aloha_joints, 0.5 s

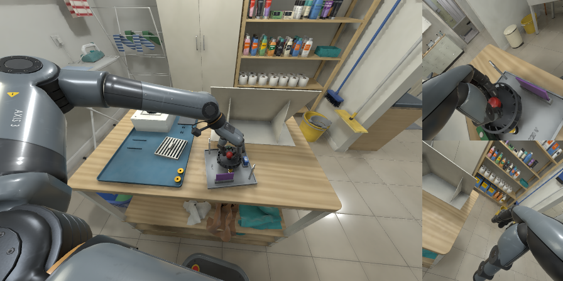R joints 7 81 52 103 -94 112 -172, 381 -419 372, 1 0 -100, 100 0 1, 96, tips 17 -13 122, 29 106 123, 6 107 125, -18 107 121. L joints 94 68 -92 119 121 -41 -36, 482 36 86, 0 0 -100, 2 100 0, 21, tips 17 -26 124, 25 -63 124, 6 -64 125, -14 -43 56. Torso joints 594. Base. Head 15 45. Camera 129 20 511, 68 18 -71, 25 -97 0
[1.642, 1.179, -1.602, 2.077, 2.108, -0.716, -0.622, 0.22, 0.017, -0.026, 0.124, 0.025, -0.063, 0.124, 0.006, -0.064, 0.125, -0.014, -0.043, 0.056, 0.116, 1.415, 0.904, 1.804, -1.642, 1.946, -3.005, 1.00, 0.017, -0.013, 0.122, 0.029, 0.106, 0.123, 0.006, 0.107, 0.125, -0.018, 0.107, 0.121, 0.594, 0.000, 0.000, 0.000, 0.254, 0.790]

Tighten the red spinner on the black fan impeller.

[1.785, 1.248, -1.880, 2.300, 1.331, -0.485, 0.491, 0.33, 0.017, -0.023, 0.124, 0.026, -0.069, 0.124, 0.006, -0.071, 0.125, -0.014, -0.040, 0.064, 0.117, 1.418, 0.901, 1.805, -1.640, 1.945, -3.002, 1.00, 0.017, -0.013, 0.122, 0.029, 0.106, 0.124, 0.006, 0.107, 0.125, -0.018, 0.107, 0.121, 0.594, 0.000, 0.000, 0.000, 0.255, 0.790]
